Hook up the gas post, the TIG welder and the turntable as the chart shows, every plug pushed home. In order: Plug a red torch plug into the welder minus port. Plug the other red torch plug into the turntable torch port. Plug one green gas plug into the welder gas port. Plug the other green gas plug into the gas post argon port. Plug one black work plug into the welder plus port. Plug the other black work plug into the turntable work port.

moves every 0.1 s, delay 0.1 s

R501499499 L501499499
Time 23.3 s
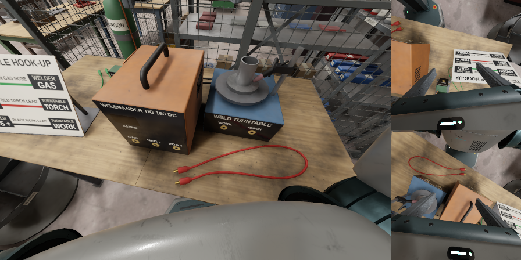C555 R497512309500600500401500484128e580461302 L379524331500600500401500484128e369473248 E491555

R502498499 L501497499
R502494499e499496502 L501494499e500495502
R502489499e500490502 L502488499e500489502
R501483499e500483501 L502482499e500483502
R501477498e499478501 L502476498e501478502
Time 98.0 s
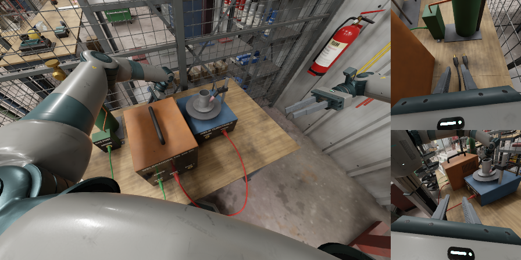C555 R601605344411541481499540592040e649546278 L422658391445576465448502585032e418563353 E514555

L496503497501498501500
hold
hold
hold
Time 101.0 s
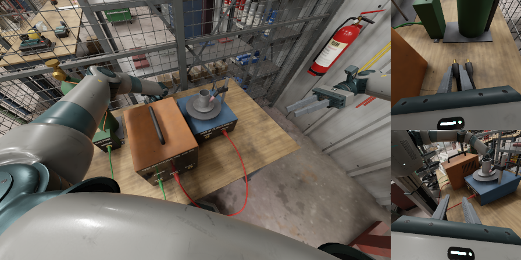C555 R602604345411541480498540592040e649546279 L410674383442571461444500583020e415573350 E514555

R498495499 L508467507502500499500
R497490500 L509454511505500497500
R496485502500500499500e495491507 L506446511508500494500e476456499
R495483503 L502445507511500490500
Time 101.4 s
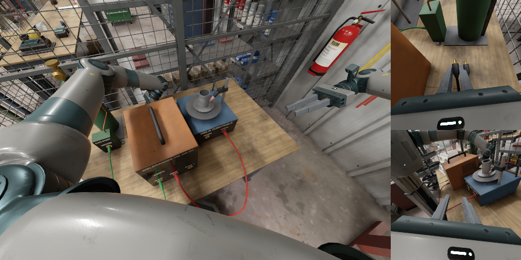C555 R602603345411541480498540592040e649546278 L413663386443574464445498583020e413567351 E514555

R495482503 L498448500514500488500
R496483503500500499500 L495452494516500486500
R497483503500500499500 L493456489516501485500
R497484503 L493460484516502485500
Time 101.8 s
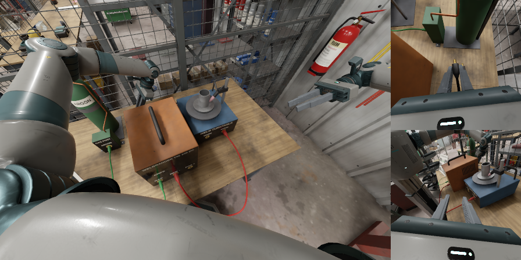C555 R601597347411542480498540591040e648542279 L412646387454586478445491583020e396550345 E514555

R498485503 L493462479516502484500e436477454
R498486504 L494463477516502484500e439483450
R498485504 L494462476516503484500e441490445
R498486504 L494463475516503484500e445497442
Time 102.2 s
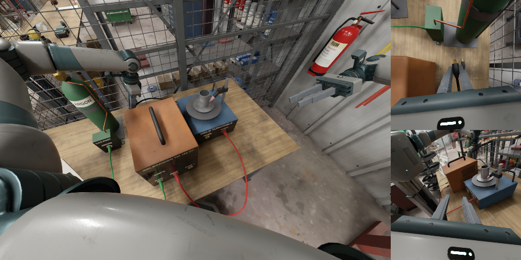C555 R600593348412542480499541591040e647540280 L410633381470595497445485582020e373542330 E514555

R499486504499501500500 L494463477515503485500
R499487504 L495464482513503487500
R499490502 L497471488510503491500
R500494501500500500500 L499483493
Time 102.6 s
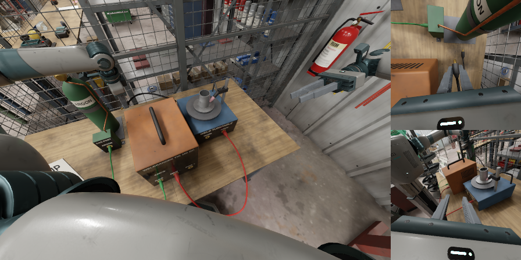C555 R600589350412542480499541591040e647538282 L408621374486598515445480581020e355542310 E514555

hold
L501498499500500499500
hold
hold
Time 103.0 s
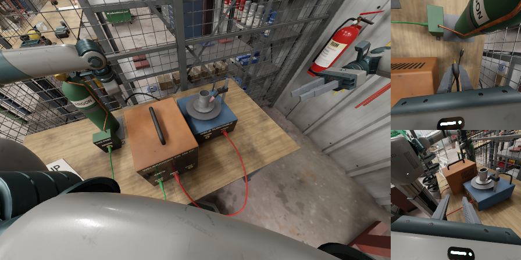C555 R600588351412542480499541591040e646538282 L408619373489598518446479581020e351542305 E514555

hold
L500498498
L500498498
R501499498 L501498498
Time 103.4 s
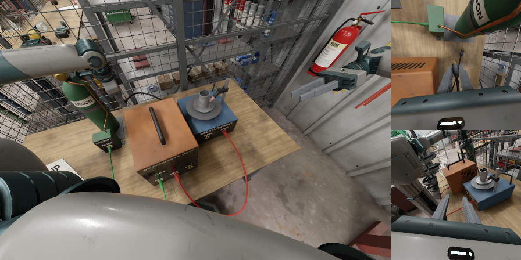C555 R600588351412542480499541591040e646538282 L408618373490598518445480581020e351542305 E514555

hold
hold
hold
hold
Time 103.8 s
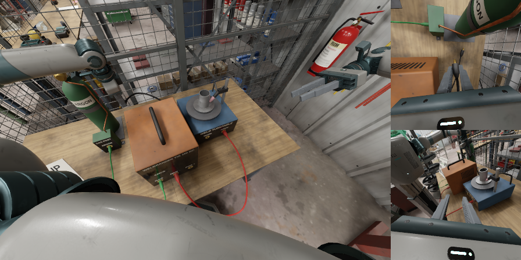C555 R600588350412542480499541591040e646538282 L408618373489598517445480581020e351542305 E514555

L501498499
L502498500 B500500501
L503498501 B500500503
L504499501501501500500 B500500504
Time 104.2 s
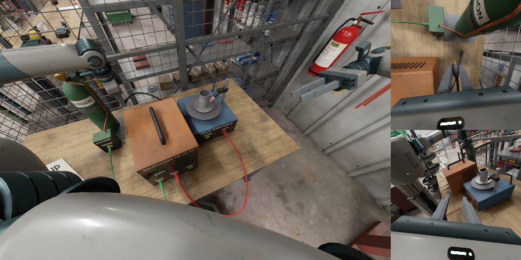C555 R600588350412542480499541591040e646538282 L408618373489598517445480581020e351542305 E514555

L506499502 B500500504
L507499502500502500500 B500500505
L509499503 B500500506
L510499504500502499500 B500501507
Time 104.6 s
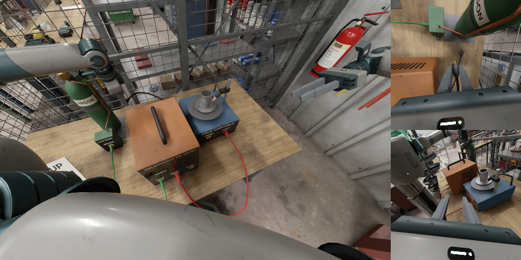C555 R600588350412542480499541591040e647538281 L410618374489598518447479582020e353542307 E514555

L511499504501502499500 B500501508
L512499505501502499500 B500500509
L513498505500503500500 B500500510
L516498506500503500500 B501500511
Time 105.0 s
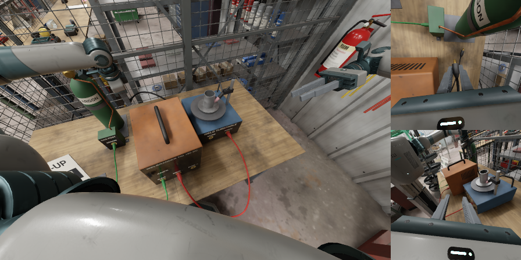C555 R600588350412542480499541591040e647538281 L414619376490598518448479583020e355541310 E514555

L517498507500503500500 B501500512
L518499508501503500500e513493516 B500500512
L519499508501503499500 B500501513
L520498507501504499500 B500501514
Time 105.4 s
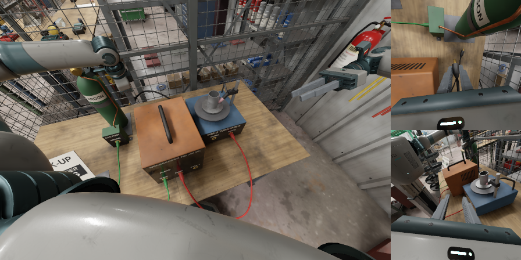C555 R600588350412542480499541591040e646538281 L420618378491598518452479585020e358539315 E514555

L521498508500504499500 B500500515
L522499508500504500500 B500500516
L524499508500504500500 B501501517
L526499509500504500500 B501501517
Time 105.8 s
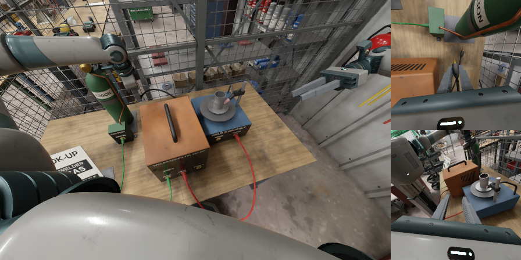C555 R600587350412542480499541591040e647537281 L427618382492598519455479587020e363537321 E514555

L526499509500504499500 B500500518
L527498509501505499500 B500500519
L528498508501505499500 B500501519
L530498508501505500500e526494522 B500501519
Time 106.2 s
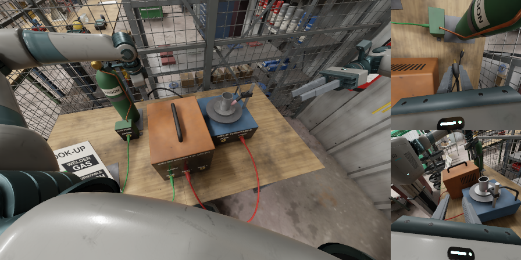C555 R600587350412542480499541591040e647537280 L436618385493598519460480589020e369536327 E514555

L531499508500505500500e527493522 B500500520
L532499508500505500500 B501500522
L533499508500506499500 B501501522
L534499508501506499500 B500501522
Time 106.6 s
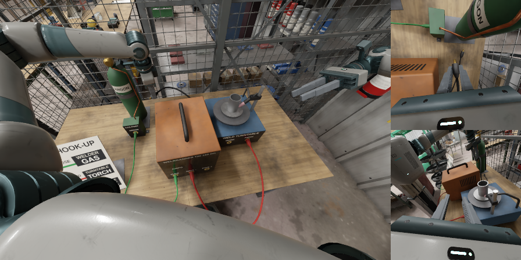C555 R600587350412542480499541591040e647538280 L446618388493598519465480592020e378534334 E514555

L533498507501506499500 B500501522
L534498506501506499500 B501500523
L536499505500506500500 B501500524
L537500506500506500500e534497519 B500501524
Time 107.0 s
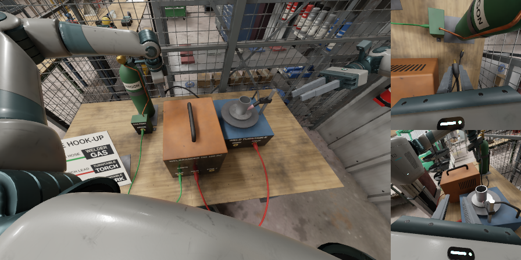C555 R600587350412542480499541591040e647537280 L458618391496598520472479594020e386534339 E514555

L538499506500506500500 B500501524
L537498505501506499500 B500501524
L537498503500506499500 B501500525
L538498503500506499500 B501501525
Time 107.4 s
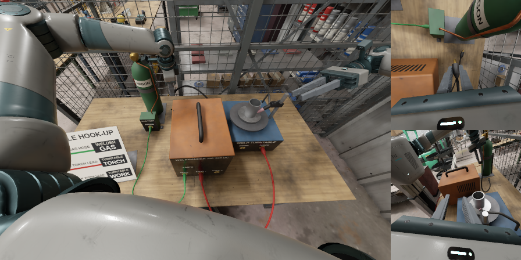C555 R600587350412542480499541591040e647537280 L471617393496598520479479595020e397532345 E514555

L539499503500506499500 B500501525
L540499502501507499500 B500501525
L539499500501507499500e536501513 B501500525
L539498500501507499500e537499512 B501500525
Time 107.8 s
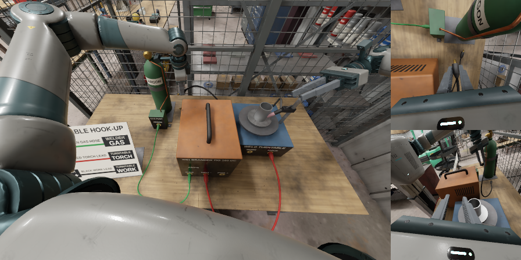C555 R600587350412542480499541591040e647537280 L484617394498598520486480597020e407533349 E514555

L540499500500506500500 B500501525
L539499499500506500500 B500501526
L539499498500506499500 B500501526
L538498497501506499500 B501501525
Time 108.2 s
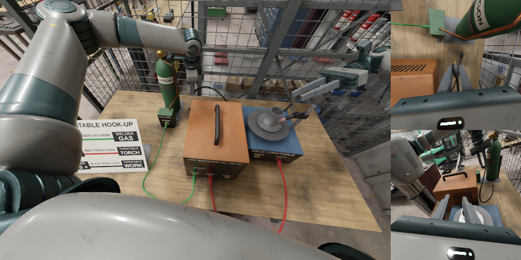C555 R600587350412542480499541591040e647537280 L497618394499598520493480598020e419532353 E514555

L539499496500507499500 B501501525
L539499496500507499500e538502506 B500500525
L539499495500507499500 B500500525
L538498494501506499500 B501501524
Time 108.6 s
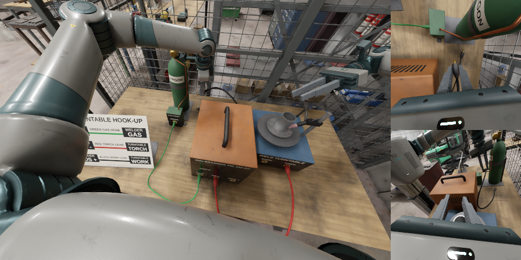C555 R600587350412542480499541591040e647537279 L511618393501598520501480598020e430533355 E514555

L537498493501506499500 B501501524
L536499494500506499500 B500501524
L536499493500506499500 B500500524
L535498492500506499500 B500500523
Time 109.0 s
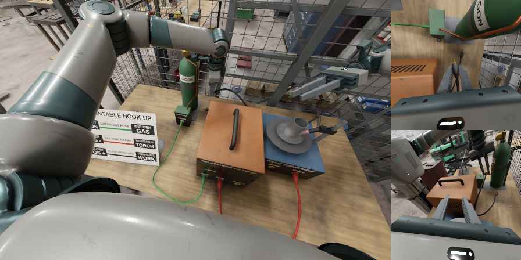C555 R600587350412542480499541591040e646537280 L524618391503598520508480598020e441534356 E514555

L534499491501506500500e534502499 B500501523
L534499491501506500500 B501501523
L532499491500506499500 B501500522
L532499491500505499500 B500500521
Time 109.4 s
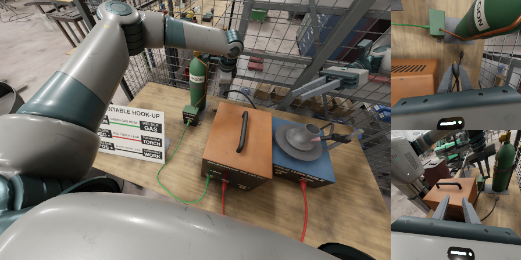C555 R600587350412542480499541591040e646537280 L536617389504598521515479597020e451534356 E514555

L531499490500505499500 B500501521
L530498489500505499500 B501501521
L528498489500505499500 B501501520
L528499490500505500500 B500500519
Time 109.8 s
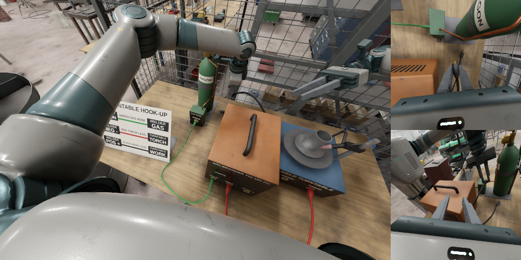C555 R600587350412542480499541591040e646537280 L547617386506598520520480596020e460535355 E514555

L527499490501505500500e528501494 B500500518
L526498489501505500500 B500501518
L525498488500504499500 B500501517
L522498489500504499500 B500500517
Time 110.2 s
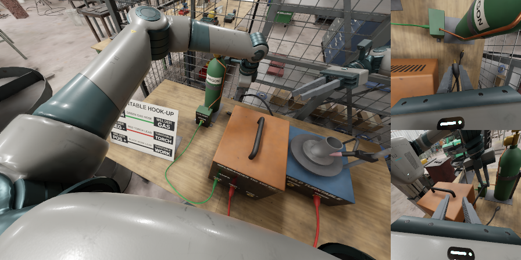C555 R600587350411542480499541591040e646537280 L556617382506598520526479594020e469536353 E514555

L522499489500504499500 B500500516
L521499490500504499500 B501501515
L520499490500504500500 B501501514
L518498491500503500500 B500500513
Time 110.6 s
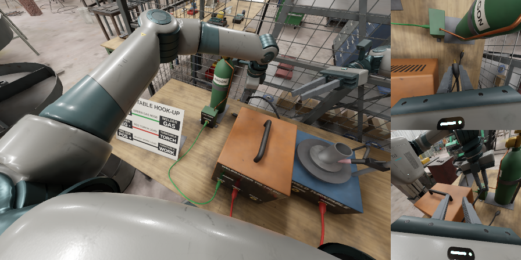C555 R600587350412542480499541591040e646537280 L564617379508598519530479593020e476537351 E514555

L517499491500503500500 B500500512
L516498490500503499500 B500500512
L514499491500503499500 B500500511
L512499492500503499500 B500500510
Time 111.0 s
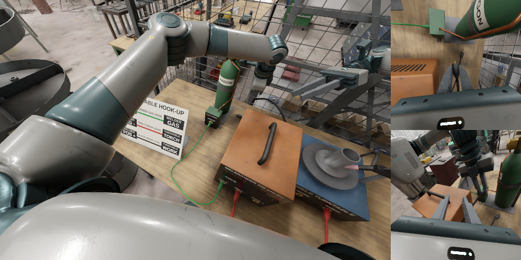C555 R600587350411542480499541591040e646537280 L570617376508598519534480592020e481538349 E514555

L511499492 B500501509
L510498493500502500500 B500501508
L509498494e514501494 B500500507
L508498494500502500500 B500500506
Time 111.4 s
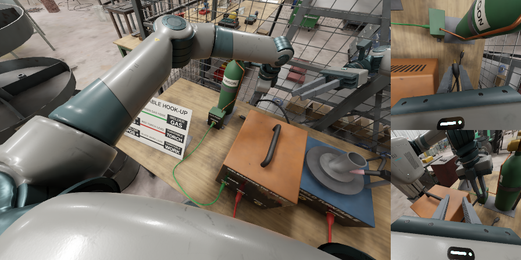C555 R600587350412542480499541591040e646537281 L574618374509598519536480591020e485539347 E514555

L507498495 B500500505
L505499496 B500500504
L503499497500501499500 B500500503
L502499497 B500500502
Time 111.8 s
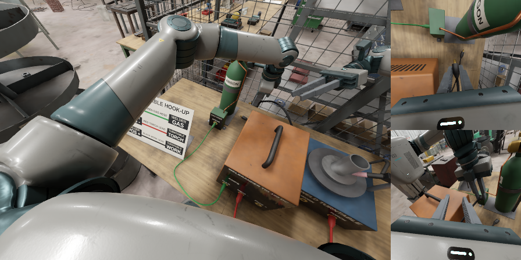C555 R600587350411542480499541591040e646537281 L577618373509598518537480590020e487538346 E514555

hold
hold
hold
hold
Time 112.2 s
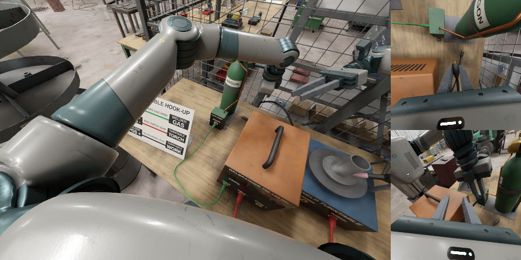C555 R600587350412542480499541591040e646537281 L578618373509598518538480590020e488539346 E514555

hold
R506506505502502497500 L496498499
R514514511504504494500 L494497499
R524526519506507489500 L491495499
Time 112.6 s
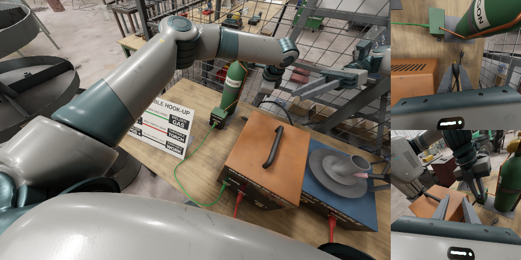C555 R601588351412544482501540592040e646537281 L577618373509598518538479590020e488539346 E514555

R528535525508509485500 L490494499499500499500
R527542529508511483500 L489494500
R521545531508512482500 L490495499
R513549531507513481500 L491495499
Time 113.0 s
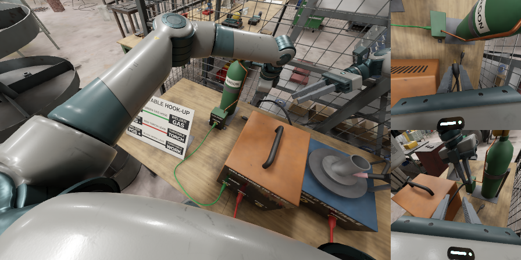C555 R610601360419558495516531594040e645539282 L575616373510598518538480590020e484538347 E514555

R504551530506513481500 L492495498500501499500
R494554529505513481500 L493496498
R484556529505513482500 L494496497
R475557527504513484500e493514511 L496497497499500499500
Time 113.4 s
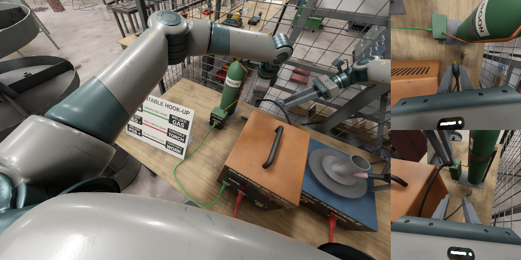C555 R612618371433574509535520591040e645540283 L572615373511598518538479590020e481537348 E514555

R469555525504512486500e490516515 L497497497
R466554523503512487500e486516519
R464552522503511488500e482517523 L499498497
R465553522502511489500
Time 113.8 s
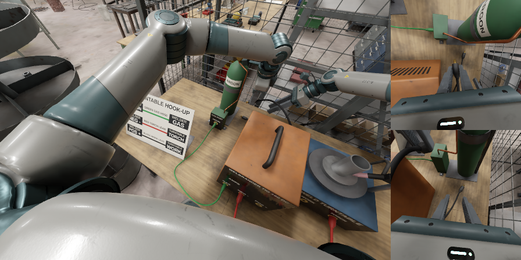C555 R602638379448583520550510586040e642544287 L572615372511598517538480590020e480537349 E514555

R468551522502511489500e473520531
R475545519501510491500e473521528 L498498498
R483535515501508492500e477518523
R491521509e484512515
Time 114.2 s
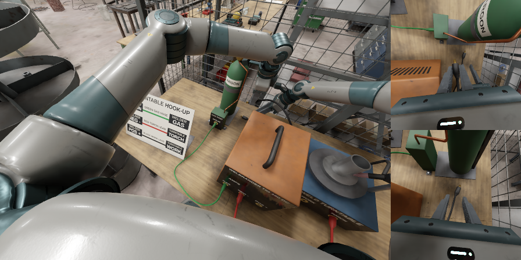C555 R593655386461588526560503580040e634549296 L572615371511598517538480590020e481536348 E514555

Re490508510
hold
hold
hold
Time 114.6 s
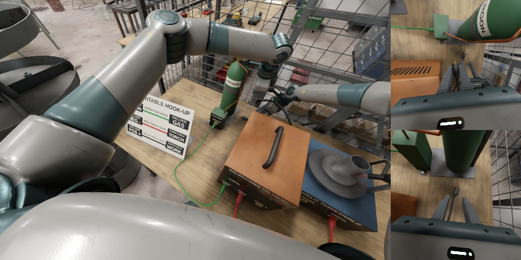C555 R592659388465589528563500578040e631552299 L572615371511598517538480590020e481536348 E514555

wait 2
L498498499
R497498500 L497498500
hold
L497499500
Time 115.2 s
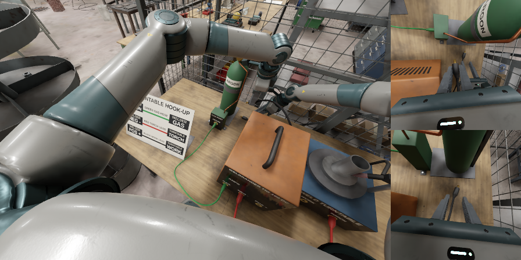C555 R591659389465589528563500578040e631552299 L572615371511598517538480590020e480536349 E514555

L498499499
hold
R499499499
hold
R496503501500503499500
R492510503500507499500e493511506
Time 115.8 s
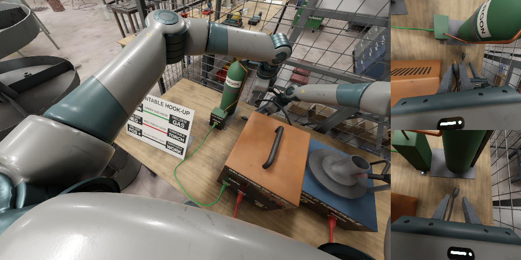C555 R591659389465589528563500578040e630552299 L572615371511598517538480590020e480536349 E514555

R487519506500510499500e489518509
R485528509500511499500e485527511
R485529510500509499500e482529513
R487527509500506499500
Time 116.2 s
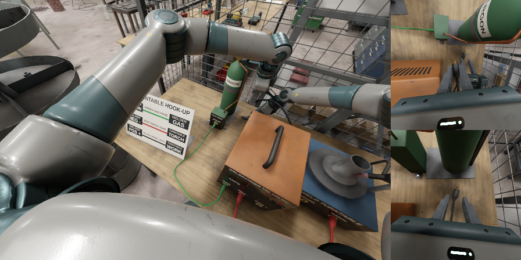C555 R588665391468590531570500572040e628555302 L572615372511598517538480590020e480536349 E514555

R491520506
R493513505
R496508502
R496503501
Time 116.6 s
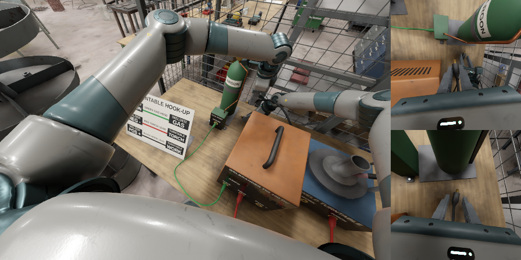C555 R585673393471590532573500568040e623562304 L572615371511598517538480590020e480536348 E514555

R498501500
hold
hold
hold
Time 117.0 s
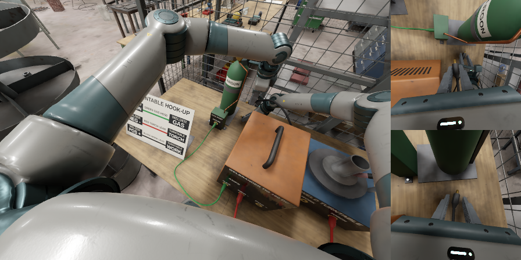C555 R585674394471590532573500568040e622563305 L572615371511598517538480590020e480536349 E514555

R499498499500500500460
hold
hold
hold
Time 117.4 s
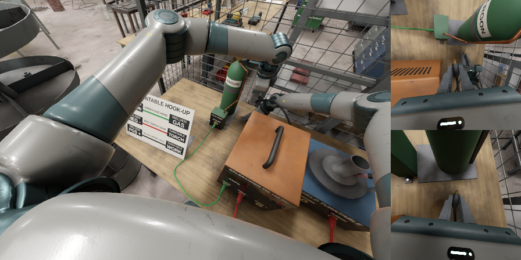C555 R585674394470590532573500568020e622563305 L572615371511598517538480590020e480536349 E514555

R500492497
R502481495 L498498499
R508468494500501499500 L498490501501505501500
R517458492499501499500 L498476504502511502500
